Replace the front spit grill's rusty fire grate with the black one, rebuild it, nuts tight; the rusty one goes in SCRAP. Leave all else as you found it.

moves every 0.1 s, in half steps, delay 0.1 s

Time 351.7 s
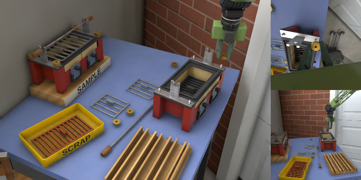C537 R584664510500600500599500485024e591542411

R500530500
R501526501
R500520500
hold
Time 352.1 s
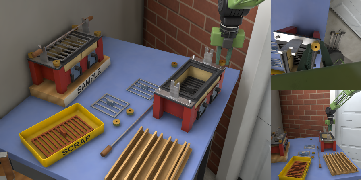C537 R584671510500600500599500485024e591545414

hold
R503504500500534500500
R503504500499568499500
R503504500499580499500
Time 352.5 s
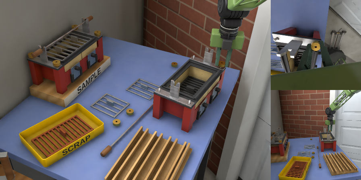C537 R584672510499600500597500475024e591545414

R501504501501582499500
R503504500500582497500
R503504500499582499500
R503504500500582500500
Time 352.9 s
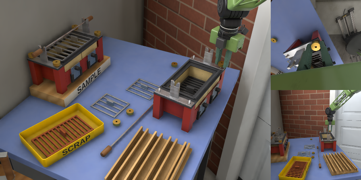C537 R584672510500600500565500424024e590546414

R503504500500582500500
R503504500499582499500
R503504500499582499500
R503504500500582500500
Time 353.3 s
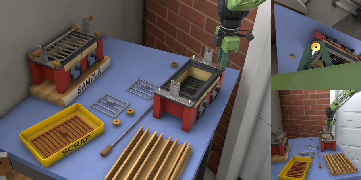C537 R584672510500600500509500400024e590546414

R503502500500582500500
R503502500499582499500
R503502500499582499500
R503502500500582500500
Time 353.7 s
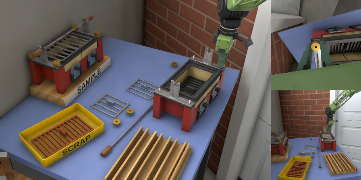C537 R584672511500600500456500410024e590546414

R504502498500582500500
R503502497499582499500
R501502499500582500500
R501502499500582500500
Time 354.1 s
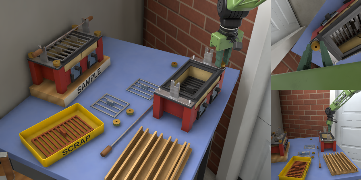C537 R584672511500600500409500459024e590546414

R503502497499582499500
R501502499500582500500
R501502499500582500500
R501502499499582499500
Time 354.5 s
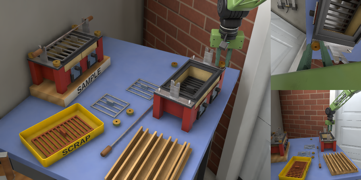C537 R584672511500600500402500520024e590545414

R501502499500582500500
R501502499500580500500
R501502499500580500500
R501502499500582500500
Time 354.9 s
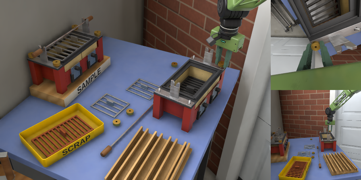C537 R584672511500600500431500573024e590546414

R501502499500582500500
R501502499500582500500
R501502499500582500500
R501502499500582500500
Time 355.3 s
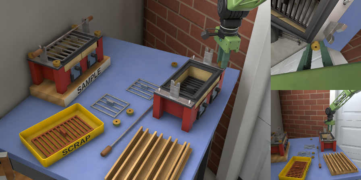C537 R584672510500600500479500598024e590546414

R500502500500582500500
R500502500500582500500
R500502500500580500500
R500502500500580500500
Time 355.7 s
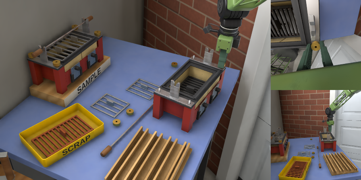C537 R584672510500600500547500588024e590546414

R500502500500582500500
R501502501500582500500
R501502501500570500500
R501502501500538500500
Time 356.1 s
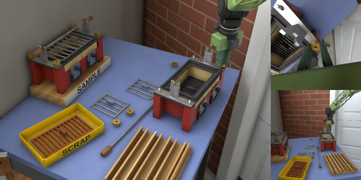C537 R584672510500600500586500551024e590546414

R501502501500512500500
hold
hold
R501502501500498500510
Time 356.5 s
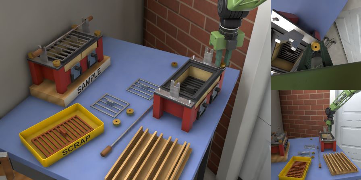C537 R584672510500600500596500528024e590546414

R501502501500498500509
hold
hold
R500500500500490500500
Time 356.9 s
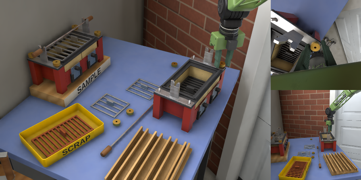C537 R584673511500600500596500528034e591546414

R500500500500460500500
R500500500500432500500
R499498499500420500500
R500500500500418500500
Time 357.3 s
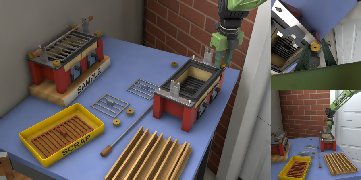C537 R584673510500600500584500554034e591546414

R500500500500420500500
R500500500500420500500
R500498500500420500500
R500500500500420500500
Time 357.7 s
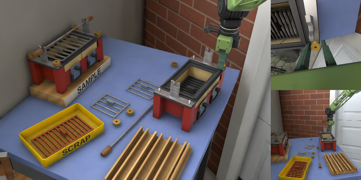C537 R584673510500600500537500593034e590546414

R500500500500420500500
R500500500500418500500
R500500500500418500500
R500500500499420501500
